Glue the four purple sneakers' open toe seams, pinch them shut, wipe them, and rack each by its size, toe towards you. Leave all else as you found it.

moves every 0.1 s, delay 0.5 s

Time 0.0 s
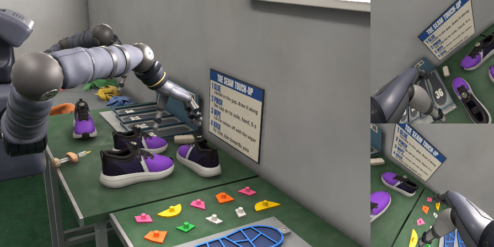C520 R493598529500600500590500543096t515488623i521606624m504606625r487607622l472604602e430546449 L455599626500600500410500457096t515512623i521394624m504394625r487393622l472396602e383572676

hold
R500499500 L500498500
R500495500e500495500 L500495500e500495500
R500490500e500490500 L500490500e500490500
R500485500e500484500 L499485500e500485500
R499481500e500481500 L499481500e500481500
R499477500e500479500 L500477500e500478500
R500473500e499478500 L500474500e500477499
R500475500e499479500 L500476500e500478499
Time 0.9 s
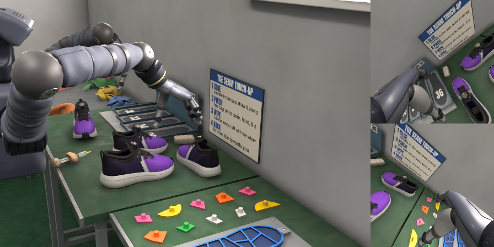C520 R493597529500600500590500543096t515488623i521606624m504606625r487607622l472604602e430545449 L455598626500600500410500457096t515512623i521394624m504394625r487393622l472396602e383571676

R500479500e500480500 L500479500e500480500
R500481500e500480500 L500480500e500480500
R500481500e500480500 L500481500e500480500
R500480500e500480500 L500480500e500480500
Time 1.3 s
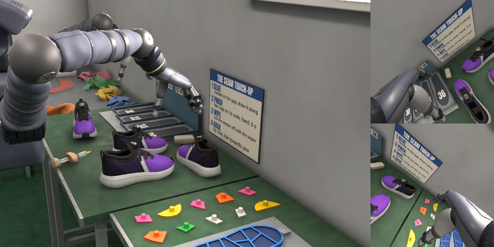C520 R493588529500600500590500543096t515488623i521606624m504606625r487607622l472604602e429537449 L454588626500600500410500457096t515512623i521394624m504394625r487393622l472396602e383563676

R500480500e500480500 L500480500e500481500
R500481500e500480500 L500481500e500481500
R500480500e500480500 L500480500e500480500
R500480500e500480500 L500480500e500480500
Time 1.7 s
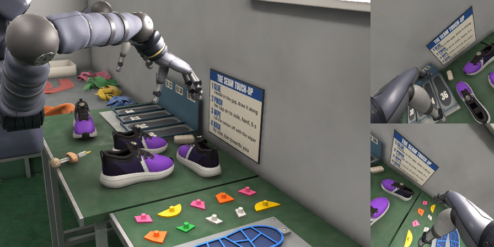C520 R493578529500600500590500543096t515488623i521606624m504606625r487607622l472604602e429528449 L455579626500600500410500457096t515512623i521394624m504394625r487393622l472396602e383554676

R499480500e500480500 L499480500e500480500
R499479500e500480500 L499480500e500480500
R500480500e500480500 L500480500e500480500
R500480500e500480500 L500480500e500480500
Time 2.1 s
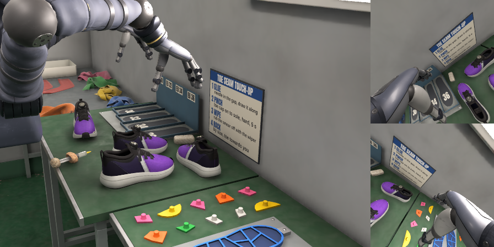C520 R493570529500600500590500543096t515488623i521606624m504606625r487607622l472604602e429520449 L455570626500600500410500457096t515512623i521394624m504394625r487393622l472396602e383545676

R500481500e501480500 L500481500e500480500
R500479500e500479500 L500479500e500479500
R500480500e500479500 L500480500e500479500
R500479500e500479500 L500479500e500479500
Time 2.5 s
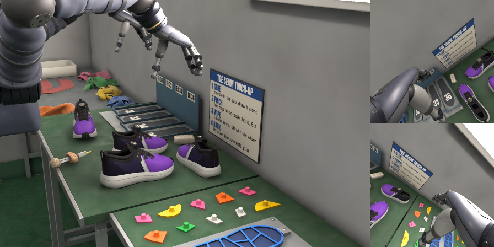C520 R493561529500600500590500543096t515488623i521606624m504606625r487607622l472604602e429511449 L454561626500600500410500457096t515512623i521394624m504394625r487393622l472396602e383537676

R499479500e500479500 L500479500e500480500
R500479500e500480500 L500479500e500480500
R500481500e500481500 L500481500e500480500
R500483500e501481500 L500482500e500481501
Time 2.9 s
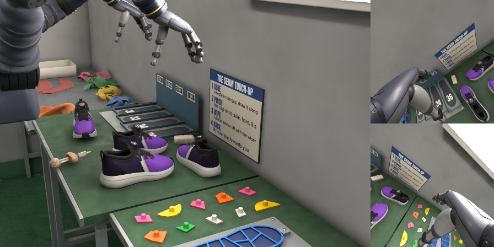C520 R493552529500600500590500543096t515488623i521606624m504606625r487607622l472604602e429502449 L455553626500600500410500457096t515512623i521394624m504394625r487393622l472396602e383528676

R500486500e501480499 L499485500e500482501
R500490500e501486500 L499490500e499487501
R499495500e500494500
hold
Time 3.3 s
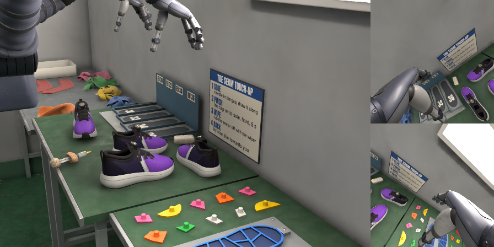C520 R493543529500600500590500543096t515488623i521606624m504606625r487607622l472604602e429493449 L455544626500600500410500457096t515512623i521394624m504394625r487393622l472396602e383519676

hold
R505499495501500499500t500501501i500499501m500498500r500498500l500499501
R511500490502500497500t500510501i500490501m500490500r500490500l500493504 L500498500
R518502482503501495500t500511501i500487501m500488500r500488500l500492504
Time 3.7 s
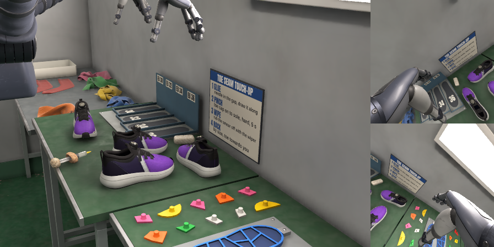C520 R493538529500600500590500543096t515488623i521606624m504606625r487607622l472604602e430485449 L454539626500600500410500457096t515512623i521394624m504394625r487393622l472396602e383512676

R524503475504502494500t500508501i500494500m500489500r500490500l501492504
R530506469505502492500t500505500i500496500m500495500l500497501
R535510466505502491500t500505500m500499500l500498501
R535516465504503492500t500510501i500495501m500499500
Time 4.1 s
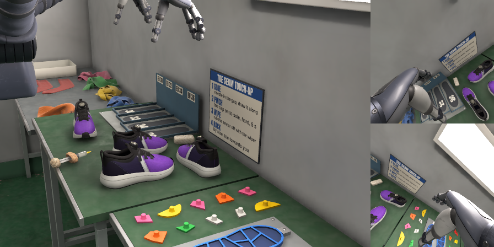C520 R495538527501600501590499543096t515489623i521604625m504605625r487605622l472604603e429486448 L454539626500600500410500457096t515512623i521394624m504394625r487393622l472396602e383512676

R534521467504504493500t500501500i500499500
R531528472504505493500t500498500e503534488
R529534476503505494500
R526539480502505496500
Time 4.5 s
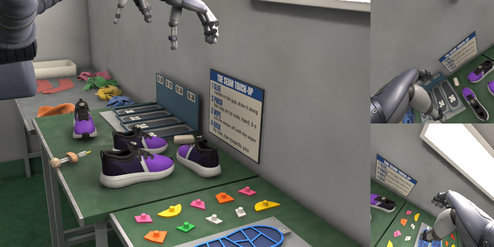C520 R506540516511599507591487540079t515500624i521594625m504593625r488594622l472595607e430496440 L454538626500600500410500457096t515512623i521394624m504394625r487393622l472396602e383511676

R524541485501505498500
R518535492501504499500
R511528499
R508523501500502499500
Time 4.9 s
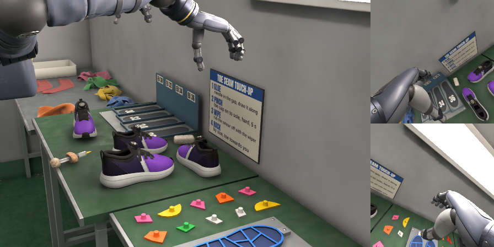C520 R521551503521597513591475534074t515503625i521592625m504592625r488594622l472594607e431513433 L455538626500600500410500457096t515512623i521394624m504394625r487393622l472396602e383511676

R507524499500503500500e508559503
R509533504500503501500e511574510
R510543513500502502500e513566517
R509547520499501503500
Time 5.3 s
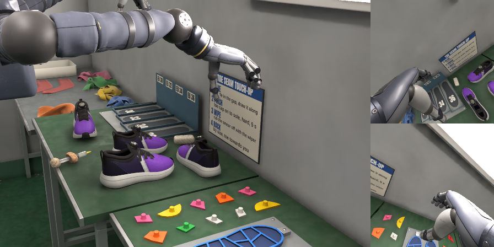C520 R530565498524596513592473528076t515502625i521592625m504592625r488594622l472594607e435525432 L455538626500600500410500457096t515512623i521394624m504394625r487393622l472396602e383511676

R506546525499501503500
R502543530499500503500
R499540533499500503500
R497536536498499504500
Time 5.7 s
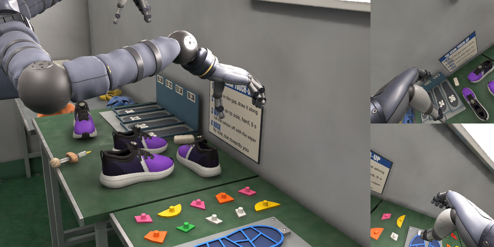C520 R534579499524596513593473524076t515502625i521592625m504592625r488594622l472594607e438547434 L454538626500600500410500457096t515512623i521394624m504394625r487393622l472396602e383511676

R495534540498498504500
R493531543498497504500
R491527545498497504500
R489522546498497504500
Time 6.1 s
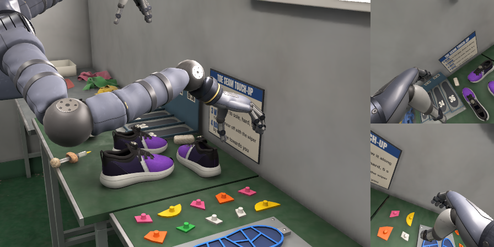C520 R536599511520597511595478524076t515502625i521592625m504592625r488594622l472594607e444567443 L455538626500600500410500457096t515512623i521394624m504394625r487393622l472396602e383511676

R486518548498496504500
R485515549498495503500
R484512550498494503500
R483510550498494503500
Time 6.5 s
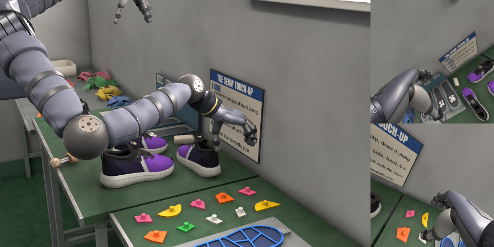C520 R533613528513599509595485528076t515502625i521592625m504592625r488594622l472594607e449580456 L455538626500600500410500457096t515512623i521394624m504394625r487393622l472396602e383511676

R482507550497494503500
R480503549497494503500
R479500548498494502500e508502535
R480498544498494502500
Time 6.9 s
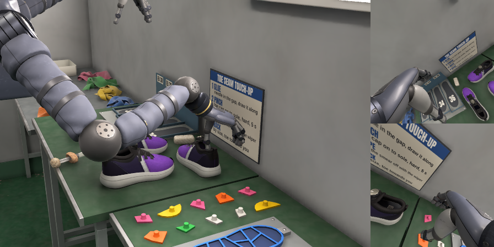C520 R528620546508599507594490533076t515502625i521592625m504592625r488594622l472594607e453588471 L454538626500600500410500457096t515512623i521394624m504394625r487393622l472396602e383511676

R483497537498495502500
R487497527499496501500
R492498518
R496499509500499500500
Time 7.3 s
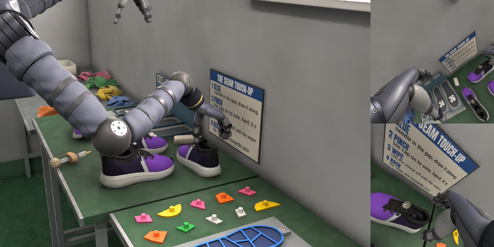C520 R519624570502600503590497543076t515502625i521592625m504592625r488594622l472594607e456592487 L455538626500600500410500457096t515512623i521394624m504394625r487393622l472396602e383511676

hold
hold
hold
R499507500
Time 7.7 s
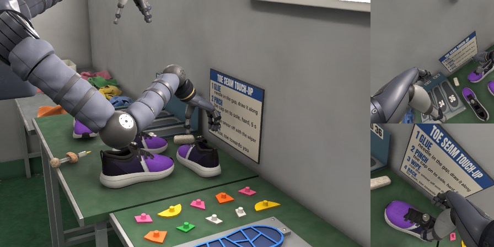C520 R512623584500600500587500549076t515502625i521592625m504592625r488594622l472594607e458592499 L454538626500600500410500457096t515512623i521394624m504394625r487393622l472396602e383511676

R499515500
R499525500
R500530500
R500533500
R500531499
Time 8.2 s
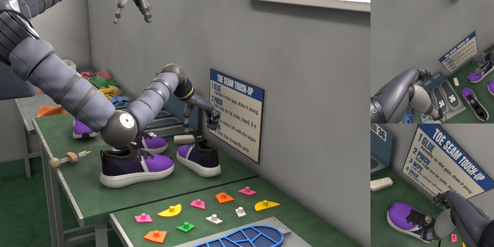C520 R512623586500600500587500549076t515502625i521592625m504592625r488594622l472594607e458592501 L455538626500600500410500457096t515512623i521394624m504394625r487393622l472396602e383511676

R500527499
R500522500
R499514501
R499509500
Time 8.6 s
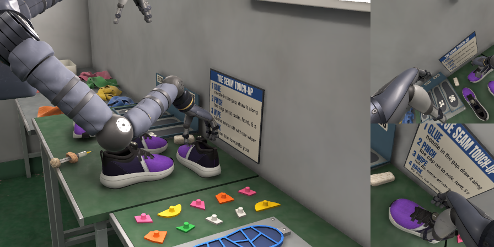C520 R511632586500600500587500549076t515502625i521592625m504592625r488594622l472594607e455595501 L454538626500600500410500457096t515512623i521394624m504394625r487393622l472396602e383511676

hold
hold
hold
hold
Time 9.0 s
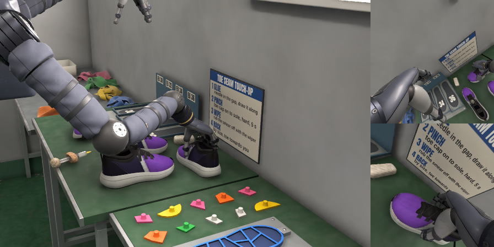C520 R511645586500600500587500549076t515502625i521592625m504592625r488594622l472594607e452598502 L454538626500600500410500457096t515512623i521394624m504394625r487393622l472396602e383511676

Rt500504500i500496500m500496500r500496500l500496501
Ri500495500m500495500r500495500l500496502
Rt500504500i500495500m500495500l500496501
Rt500504500i500495500m500495500r500495500l500492501
Rt500504500i500495500m500495500r500495500l501493501
Rt500499500i500495500m500495500r500495500l500494500
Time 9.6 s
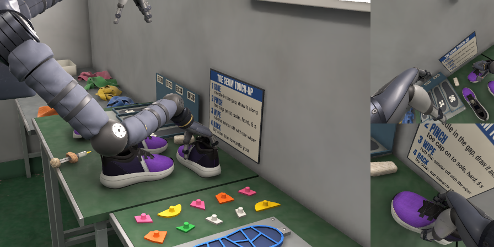C520 R511646586500600500587500549076t515502625i521592625m504592625r488594622l472594607e452599502 L454538626500600500410500457096t515512623i521394624m504394625r487393622l472396602e383511676

Ri500499500m500495500r500495500l500496500
Rm500495500r500495500l500496500
R500500500i500501500m500495500r500495500l500496500
Rm500495500r500495500l500496500
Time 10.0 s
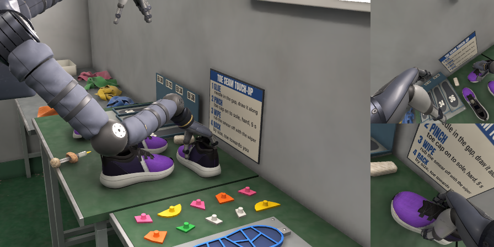C520 R511646586500600500587500549066t515505624i521586625m504587625r488588622l472588609e452599502 L454538626500600500410500457096t515512623i521394624m504394625r487393622l472396602e383511676

Rt500506500i500497500m500499500r500496500l500499500
Rt500519499i500491499m500497499
Rt501531496i500485498m500495498r500497499
Rt501534495i500485498m500492498r500496499
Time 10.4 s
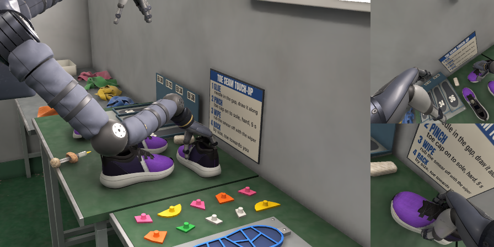C520 R511646586500600500587500549063t515504624i521584625m504580625r488582622l472581609e452598502 L455538626500600500410500457096t515512623i521394624m504394625r487393622l472396602e383511676

Rt501534495i500482498m500489498r500495499l500498500
Rt501533494i499480497m500487497l500495500
Rr501495499
Rr501494499
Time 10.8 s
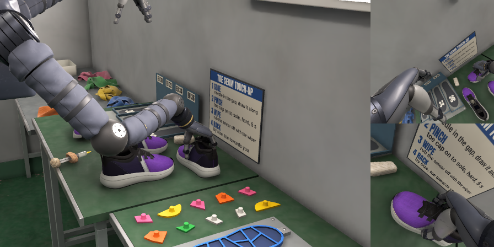C520 R511646586500600500587500549060t515505624i521582625m504578625r488578622l472579609e452598502 L454538626500600500410500457096t515512623i521394624m504394625r487393622l472396602e383511676

hold
hold
Rt500527494r500496500l500498500
Rt500530493i500480496m501487498r500496500
